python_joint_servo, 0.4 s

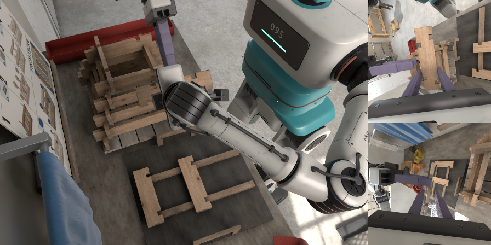R joints 128 54 -108 113 -45 53 60, 424 -63 1151, 13 69 -71, -13 -70 -70, 34. L joints 92 30 -72 86 121 -75 47, 467 -26 1121, -13 -70 -70, 13 69 -71, 49. Torso joints 364. Base. Camera 658 411 1709, -27 -47 -84, -87 49 1
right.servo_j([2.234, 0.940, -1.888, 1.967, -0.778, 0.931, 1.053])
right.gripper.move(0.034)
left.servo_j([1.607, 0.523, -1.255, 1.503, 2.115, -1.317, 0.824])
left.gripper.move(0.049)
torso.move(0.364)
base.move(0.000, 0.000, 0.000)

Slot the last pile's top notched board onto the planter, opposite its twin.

right.servo_j([2.197, 0.892, -1.903, 1.974, -0.811, 0.865, 1.069])
left.servo_j([1.606, 0.522, -1.255, 1.499, 2.116, -1.320, 0.820])
left.gripper.move(0.039)
